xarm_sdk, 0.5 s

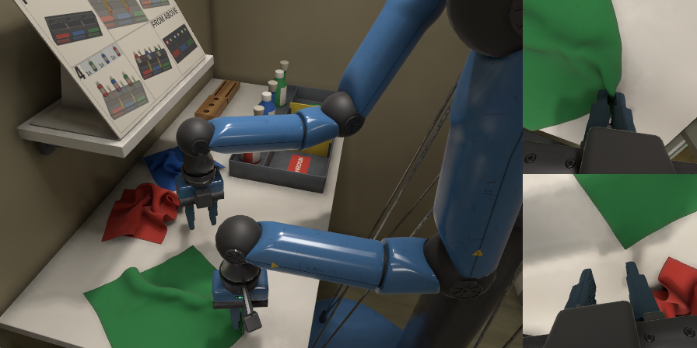R 479 50 81, 2 0 -100, 84 55 2, 39. L 331 237 34, 0 0 -100, -95 -31 0, 8. Base. Camera 213 625 704, 17 -77 -62, -97 -24 3
right.set_servo_cartesian([478.7, 50.3, 81.1, 179.0, 0.5, 123.1])
right.set_gripper_position(349)
left.set_servo_cartesian([331.3, 237.2, 33.8, 179.8, 0.1, -72.2])
left.set_gripper_position(73)
base.move(0.0, 0.0, 0.0)

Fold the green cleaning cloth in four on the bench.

right.set_servo_cartesian([493.9, 81.6, 50.7, 179.9, -0.2, 141.6])
left.set_servo_cartesian([331.2, 237.1, 34.1, 179.8, 0.1, -72.3])
left.set_gripper_position(42)
base.move(0.0, 0.1, 0.0)
